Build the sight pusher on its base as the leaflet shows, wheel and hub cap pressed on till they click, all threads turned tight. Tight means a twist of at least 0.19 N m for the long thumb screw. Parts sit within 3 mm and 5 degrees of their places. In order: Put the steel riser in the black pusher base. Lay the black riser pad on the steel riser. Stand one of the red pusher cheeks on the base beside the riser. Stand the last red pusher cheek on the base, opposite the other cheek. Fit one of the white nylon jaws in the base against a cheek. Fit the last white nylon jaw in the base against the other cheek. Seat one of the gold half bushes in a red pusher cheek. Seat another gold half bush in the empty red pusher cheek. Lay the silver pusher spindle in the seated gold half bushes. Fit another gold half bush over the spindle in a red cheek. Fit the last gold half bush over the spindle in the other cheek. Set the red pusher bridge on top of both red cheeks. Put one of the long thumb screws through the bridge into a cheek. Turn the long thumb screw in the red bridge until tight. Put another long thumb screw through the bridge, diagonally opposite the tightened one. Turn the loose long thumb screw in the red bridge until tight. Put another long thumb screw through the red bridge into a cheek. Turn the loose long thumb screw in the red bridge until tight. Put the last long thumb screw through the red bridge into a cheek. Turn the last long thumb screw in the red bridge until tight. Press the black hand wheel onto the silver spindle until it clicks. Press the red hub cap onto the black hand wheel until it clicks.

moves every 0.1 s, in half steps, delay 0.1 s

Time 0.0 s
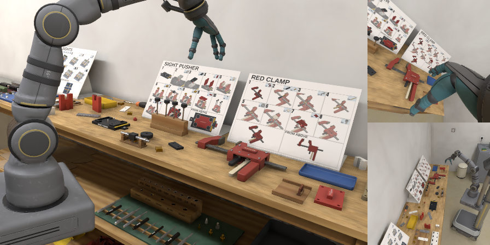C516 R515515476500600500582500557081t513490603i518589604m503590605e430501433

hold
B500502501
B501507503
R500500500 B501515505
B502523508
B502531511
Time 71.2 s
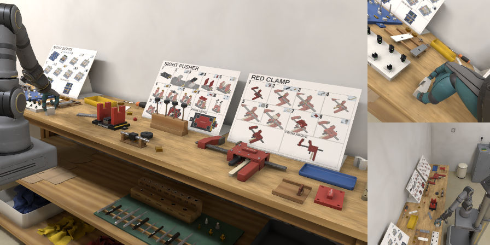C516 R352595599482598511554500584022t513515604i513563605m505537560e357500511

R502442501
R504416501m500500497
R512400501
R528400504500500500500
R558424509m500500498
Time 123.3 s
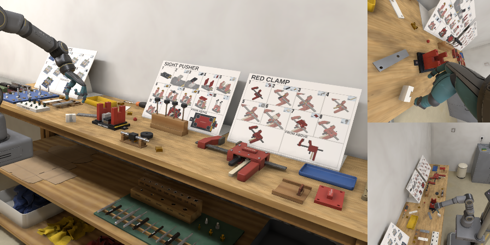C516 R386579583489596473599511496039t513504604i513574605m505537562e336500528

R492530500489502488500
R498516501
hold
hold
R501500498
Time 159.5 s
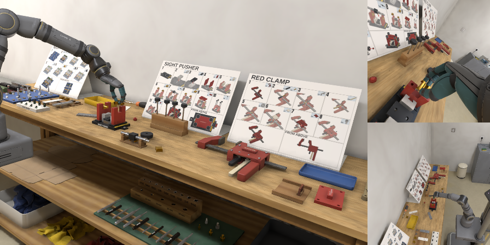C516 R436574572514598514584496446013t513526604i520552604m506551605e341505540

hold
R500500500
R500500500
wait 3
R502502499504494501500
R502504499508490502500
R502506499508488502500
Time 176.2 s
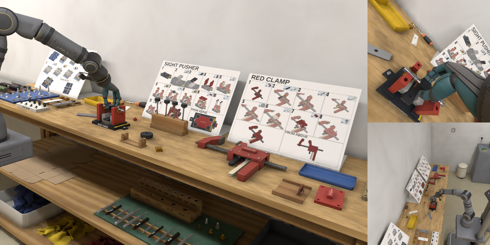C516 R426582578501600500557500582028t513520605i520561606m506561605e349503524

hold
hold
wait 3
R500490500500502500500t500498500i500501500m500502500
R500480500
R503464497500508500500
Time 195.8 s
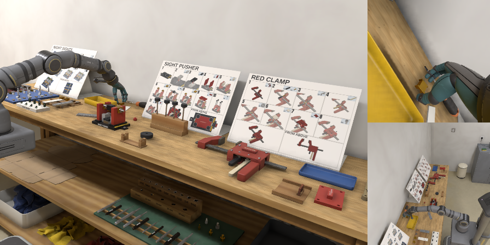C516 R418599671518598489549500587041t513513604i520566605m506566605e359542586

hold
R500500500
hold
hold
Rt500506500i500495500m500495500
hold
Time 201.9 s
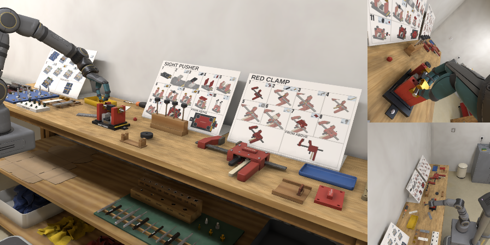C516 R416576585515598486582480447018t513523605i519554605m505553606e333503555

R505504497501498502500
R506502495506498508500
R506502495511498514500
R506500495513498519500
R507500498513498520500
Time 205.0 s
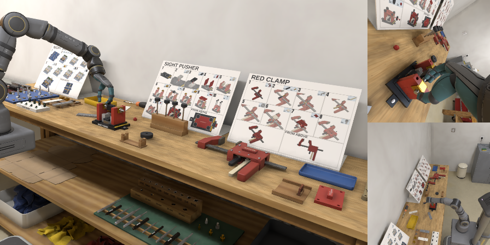C516 R417579584489598482586500448037t513514605i520564605m506564605e339506560

hold
R502492501t500501500m500499500
R504482499
R513466491
R526454483502500499500
R541448473505500497500
R551452469507500496500
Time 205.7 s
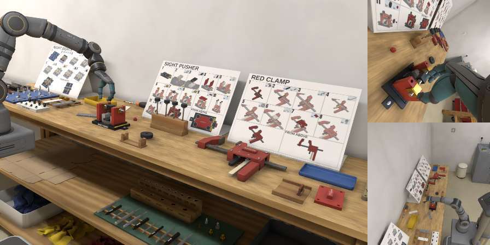C516 R419574583489598482586500448036t513515605i520564605m506564605e339505559

R546462472506500495500
R535476479
R518488489
hold
hold
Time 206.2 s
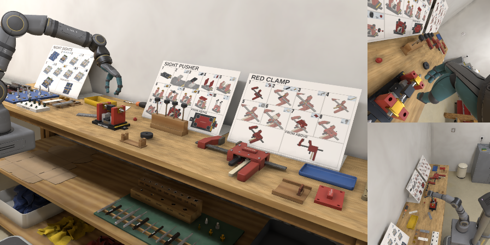C516 R428566578492599485586500448036t513515605i520564605m506564605e341505557

hold
hold
hold
hold
R501500502
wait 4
B500497500
B500492500
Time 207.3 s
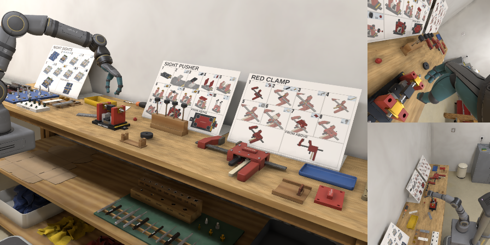C516 R428566578492599485586499448036t513515605i520564605m506564605e341506558

B499485500
R503500497502500501500 B499478500
B498471500
B498465500
B498459501
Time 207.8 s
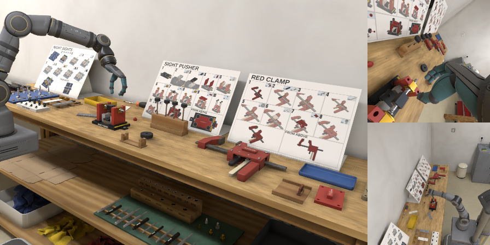C516 R434566573492599486586500448036t513515605i520564605m506564605e348505552

B498454501
B497448501
B497443500
B497439500
B497435500
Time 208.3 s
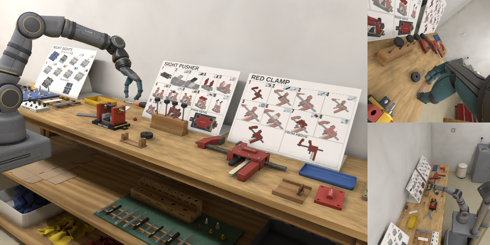C516 R453566559492599486586500449036t513515605i520564605m506564605e367505538

B496431501
B496428501
B496426501
R502500501 B496424501
B496422501
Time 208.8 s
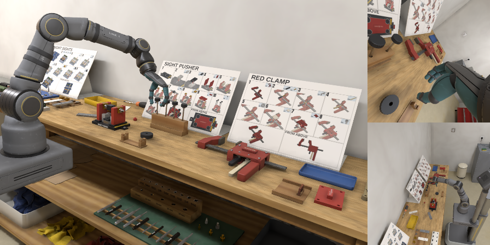C516 R481566538492599486586500449036t513515605i520564605m506564605e395505517

B496421500
B496420500
B496421501
B496422501
B496423501
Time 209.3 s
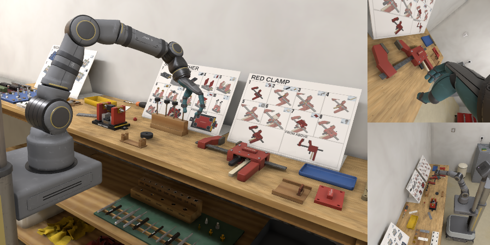C516 R514566514492599486586500449036t513515605i520564605m506564605e427505493

B496425501
B496427501
B496430500
B497434500
B497438501
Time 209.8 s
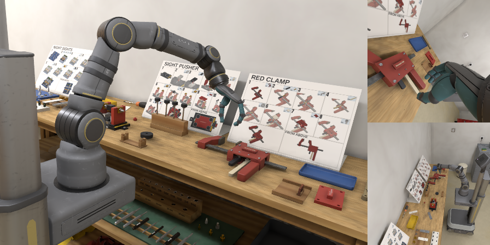C516 R546566490492599486586500449036t513515605i520564605m506564605e462505467

B497443501
B497448500
B497453500
B498458501
B498464501
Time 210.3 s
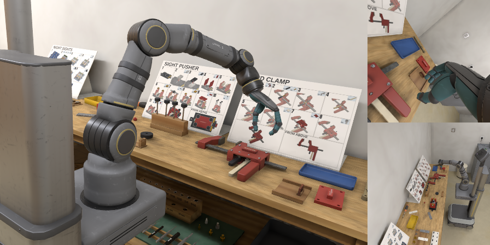C516 R566566476492599486586500449036t513515605i520564605m506564605e479505454

R499500502 B499470500
B499477500
B499483500
B499490500
hold
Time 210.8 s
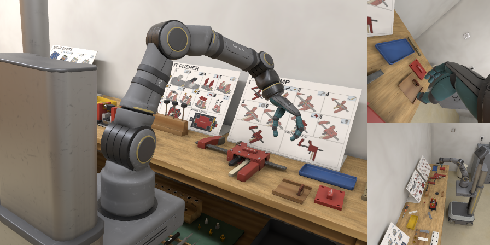C516 R578566467492599486586500449036t513515605i520564605m506564605e491505446

hold
hold
hold
hold
R508504494t500501500
R518512489502500499500t500506499i500498500m500498500
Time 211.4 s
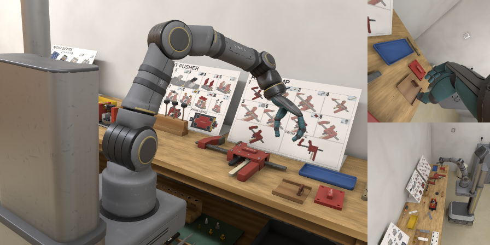C516 R578566467492599486586500449036t513515605i520564605m506564605e492505445

R539524474505500497500t500502500
R557536463507498496500t500504500
R573546451510498495500t500499500
R583552445512498493500
R588556441513500491500t500498500
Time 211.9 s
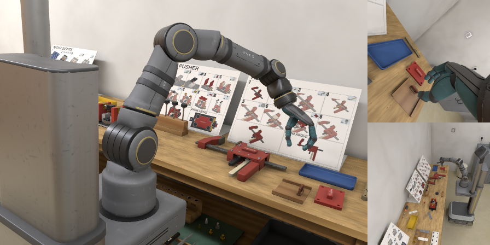C516 R587572461494599489587500450030t513519604i520562605m506562605e496507446

R588556441513500491500
R578554446511500493500
R565550455510498495500
R544540469
R526530483503498497500
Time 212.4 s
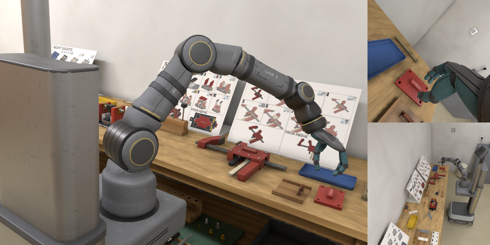C516 R605584449498600498587501450032t513517604i520562605m506562605e508514446

R511516493501500496500
hold
hold
hold
hold
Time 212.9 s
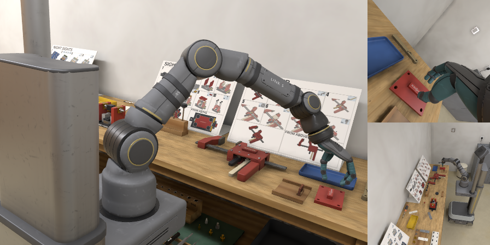C516 R608588446500600500587500451032t513517604i520562605m506562605e511516446

R501506502
R501514502
R500526500502500501500
R500534500
R500538500
R500538500
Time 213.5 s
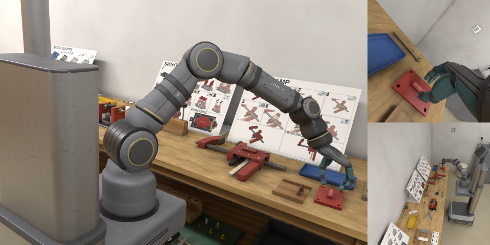C516 R608593447500600501587500451032t513517604i520562605m506562605e512517446

R500530500
R500520500
hold
hold
hold
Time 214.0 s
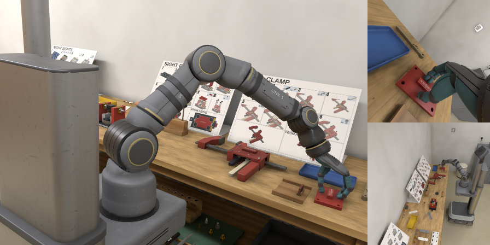C516 R608598447500600501587500451032t513517604i520562605m506562605e513519448

Rt500503500i500497500m500498500
Rt500505500i500495500m500495500
hold
Rt500504500i500495500m500495500
Rt500504500i500495500m500495500
Rt500504500i500495500m500495500
Rt500504500i500495500m500495500
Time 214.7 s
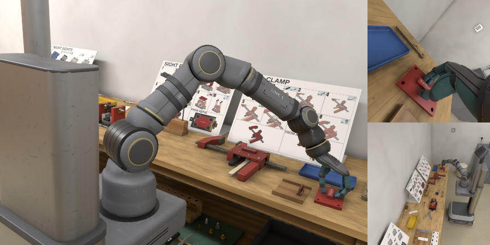C516 R608598447500600501587500451019t513523604i520555605m506555605e513519448

Rt500504500i500495500m500495500
Rt500504500i500499500m499500500
Rt500501500i500499500m500499500
Rt500507497i500496498m500496498
Rt501514495i499492497m500492497
Rt502518493i498490496m499491495
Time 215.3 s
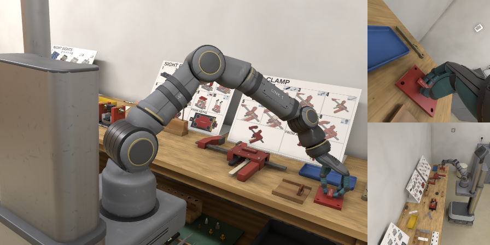C516 R608598447500600501587500451010t513527604i520550605m506551605e513519448

R500490500m499492496
R497480503m499492496
R484458512500494500500
R470444524500486500500
R449430539500474500500
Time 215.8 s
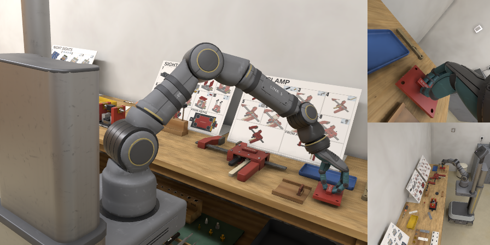C516 R607594448500600501588500452009t513528604i519550605m505550605e512517447

R434432554500468500500
R422444560500462500500
R416462565499460502500
R411480568499458502500
R411490570499456502500
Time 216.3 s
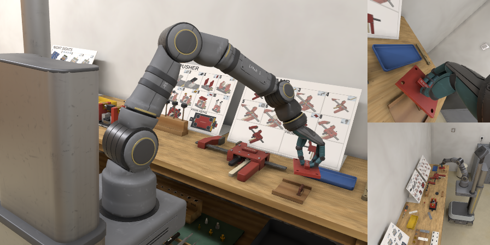C516 R592582460500600500597500477009t513528604i519550605m505550605e498506442

R410496571500456500500
R411494570500456500500
R411490570499456502500
R411484570499456502500
R411480570499456502500
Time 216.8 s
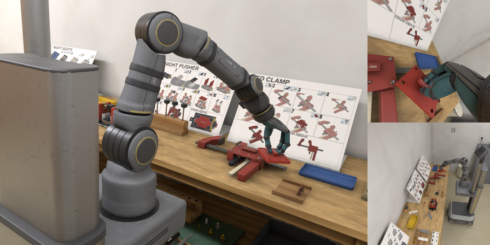C516 R572581476500600500599500510009t513528604i519550605m505550605e486501434

R411478570499456502500
R411478570499458502500
R413476568501458502500
R418476566502460501500
R424476559502462501500t501517494m500492497
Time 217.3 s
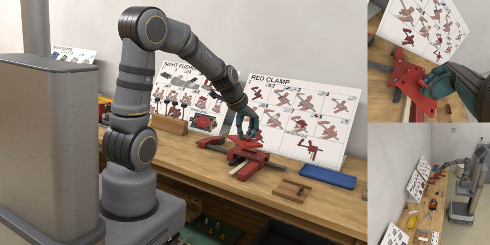C516 R552576491500600500591500542009t513528604i519550605m505550605e478499427

R443482546500472500500
R462488530499480502500
R483494516
hold
hold
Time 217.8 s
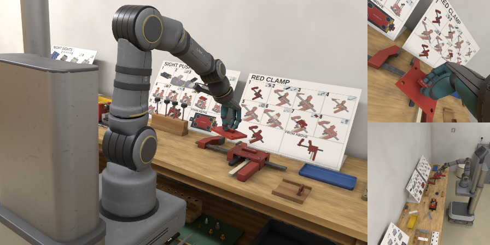C516 R542573499500600500582500558009t513528604i519550605m506550605e476499425

hold
hold
hold
R502498499
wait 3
R502498501
R502488501e500490500
R502472501e500474500
R502454501e498458499
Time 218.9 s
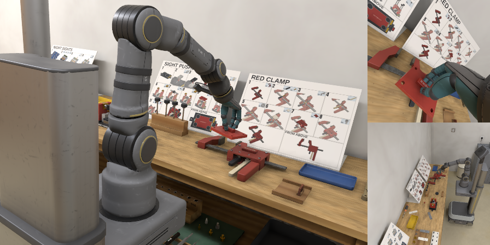C516 R542573499499600500582500557009t513528604i519550605m506550605e476499425

R502442501e497450497
R502438501e497450497
R500444500e499450498
R501452498e500450500
R501464498e501452502
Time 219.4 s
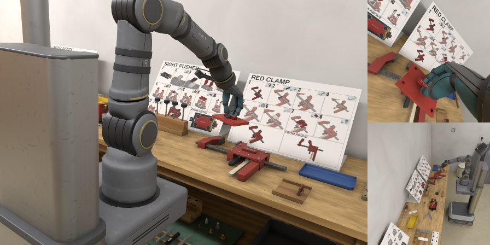C516 R542561499500600500582500557009t513528604i519550605m506550605e475489424

hold
R502494501
hold
hold
hold
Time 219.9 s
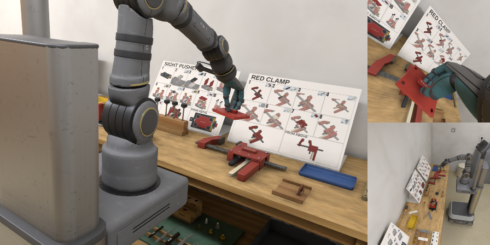C516 R542557499499600500582500557009t513528604i519550605m506550605e476483425

hold
B500503500
B500510500
B500520500
B500530499
B500539499
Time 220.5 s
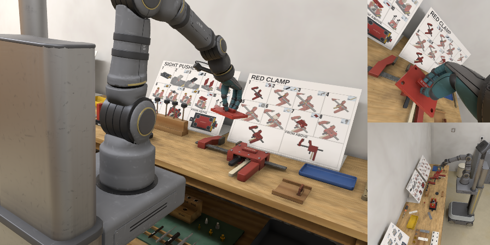C516 R538557502499600500582501557009t513528604i519550605m506550605e470483429

B500547499
B500554499
B500561499
B500566499
B500571499
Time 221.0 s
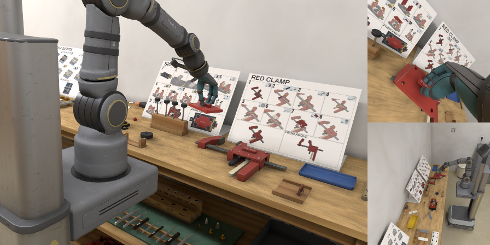C516 R519557514499600500582500557009t513528604i519550605m506550605e452483440

B500574499
B500575499
B500575499
B499573499
B499571499
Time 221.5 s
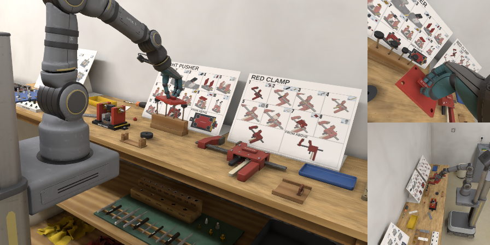C516 R488557534500600500582500557009t513528604i519550605m506550605e422483461

B500567499
B500562499
Rm499491496 B500555499
B500548499
B500540499
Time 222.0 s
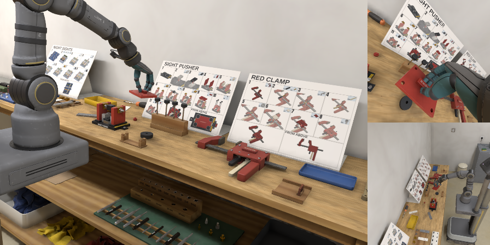C516 R461557552500600500582500557009t513528604i519550605m506550605e394483479

B500531499
B500521500
B500511500
hold
hold
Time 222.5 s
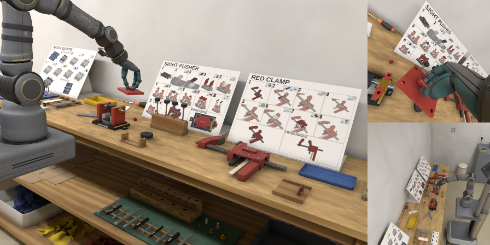C516 R449557560500600500583500556009t513528604i519550605m505550605e383483487

hold
hold
R491504508500496500500
R478512517500490500500
R454526536500478500500
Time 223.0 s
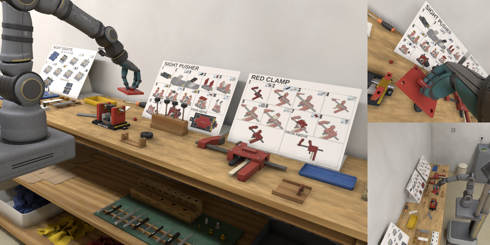C516 R449557560500600500582500557009t513528604i519550605m505550605e382483487

R430538552500468500500t501517494i499492498
R412548566500460500500
R409550569500458500500
R420552560500464500500
R438548548502472501500
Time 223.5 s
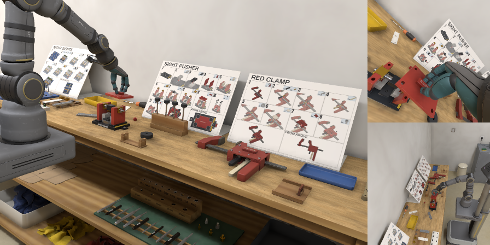C516 R433566573500600499564500577009t513528604i519550606m505550605e384483492

R462540529502482501500
R481526513
R495514503
hold
hold
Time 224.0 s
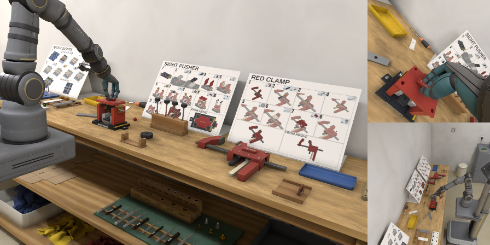C516 R426573578500600500556500583009t513528604i519550606m505550605e385484496

hold
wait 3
R502498501502498501500
R504500501504496501500
R506502502506496502500
R506504502
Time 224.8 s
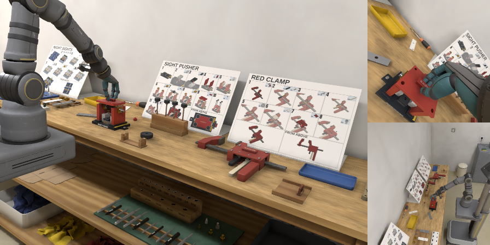C516 R426574578500600501555499583009t513528604i519550606m505550605e385484496

R504504501
R502506501
R500506500
R500506500
hold
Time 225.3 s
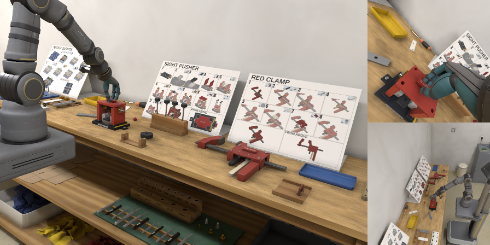C516 R426575579499600503554498584009t513528604i519550606m505550605e386484497

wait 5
Rt500513496i499493498m500493497
Rt500504499i500498499m500498499
Rt500499500i500501500m500501500
Rt500499500i500502500
Rt500499500i500502500m500502500
Rt500498500i500502500m500502500
Rt500495500i500506500m500506500
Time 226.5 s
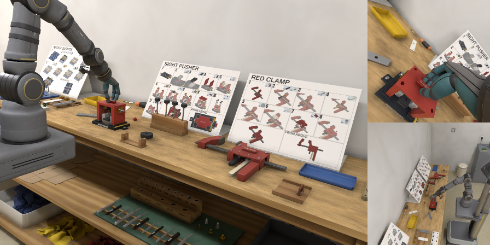C516 R426576579499600503554498584013t512526604i520552606m505551605e386484497

Rt500492500i500508500m500507500
Rt500495500i500506500m500506500
hold
hold
hold
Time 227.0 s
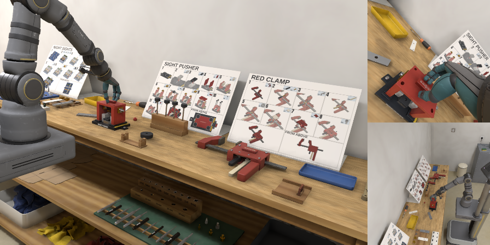C516 R426576579499600503554498584028t512519604i520560606m505559605e386484497

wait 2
R502492501t500495500i500504500m500505500
R506482500t500493500i500507500m500507500
R525470501
R547462503
R580462505
R605466506
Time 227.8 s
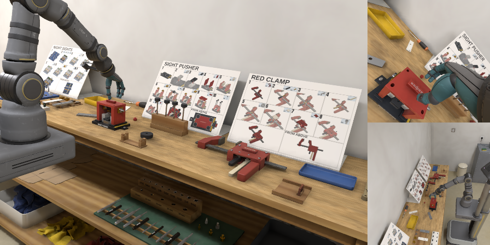C516 R433570579499600503554498584041t512513604i520567606m505566606e387484496

R621472507498502499500
R627474508
R629474509
R627476506498502499500
R617482505
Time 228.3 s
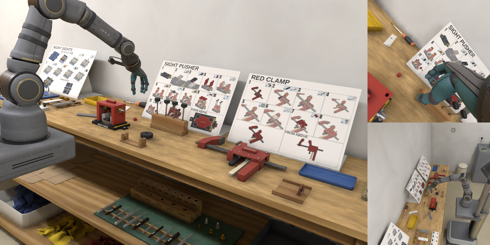C516 R458564580499600502555499584041t512513604i520567606m505566606e396487502

R600490507
R570500504499500498500
R541506504
R516506501
hold
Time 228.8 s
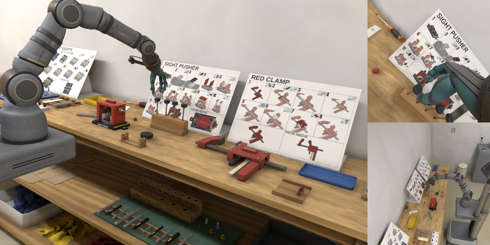C516 R475563581500600500555500583041t512513604i520567606m505566606e407493508

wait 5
R500498500
hold
hold
hold
R500504500
R500510500
R498520499500502500500
